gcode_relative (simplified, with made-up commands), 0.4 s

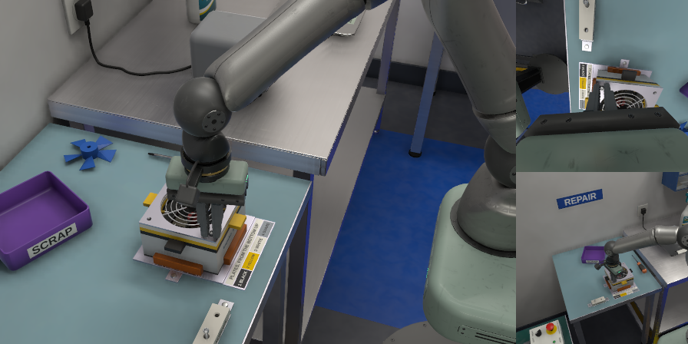R 475 275 896, 0 0 -100, 98 20 0, 7. Base. Camera 191 894 1586, 24 -72 -65, -95 -32 0

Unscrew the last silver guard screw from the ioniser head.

G91 G1 X0.0 Y0.1 Z0.0 A-0.2 B0.0 C47.8 S0.2
